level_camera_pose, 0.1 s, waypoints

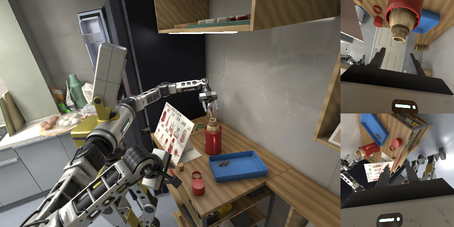R -59 463 442, 27 81 52, -37 59 -72, 42. L 202 511 988, 5 57 -82, 100 0 7, 62. Base. Camera 1630, -5 46 89, 99 12 0
R485616360527581552463559428042 L551628497505557418600500507062 B500500500

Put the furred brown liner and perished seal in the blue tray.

R485616360527581553462559429042 L550630496506558419600499507062
